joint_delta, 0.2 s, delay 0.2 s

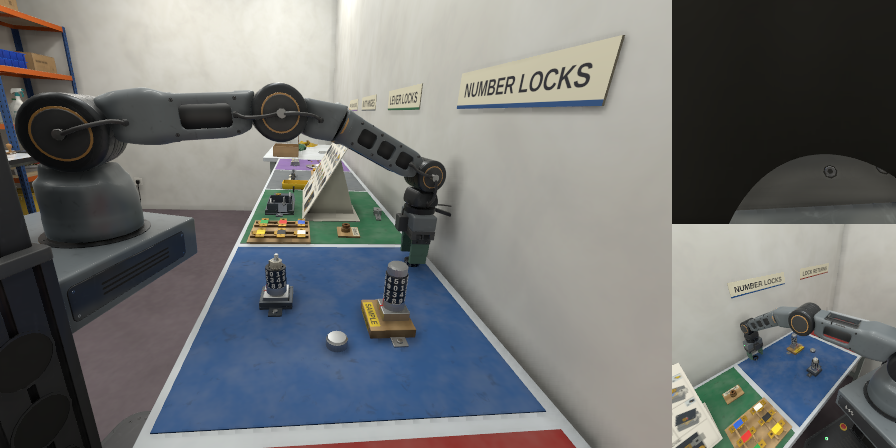R joints 62 76 40 0 65 12, 359 -554 33, 0 1 -100, -96 -28 0, 58. Torso joints 529. Base. Camera -374 -503 338, 93 18 -32, 20 -98 5

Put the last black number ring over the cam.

R498510489500501478500
